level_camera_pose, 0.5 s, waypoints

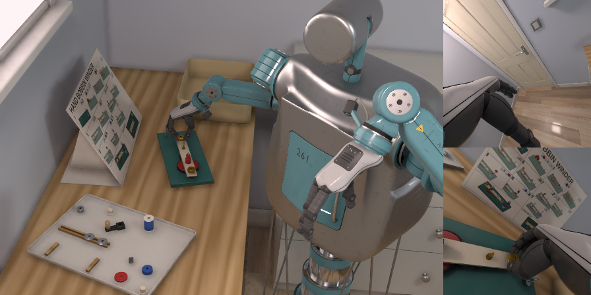R -81 1135 1777, 0 100 1, -96 0 26, 16, tips 14 31 124, 24 61 125, 6 63 125. L 215 684 839, 0 100 0, 76 0 65, 96, tips 15 12 123, 21 -106 124, 4 -106 125. Base. Camera 1188, 3 55 83, 100 -5 0
R480784694500600501404500526016t500500500i500500500m500500500 L554671460500600500576500565096t500500500i500500500m500500500 B500500500

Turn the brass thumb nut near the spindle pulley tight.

R480784695500600500407500462000t499526490i498489496m500486495
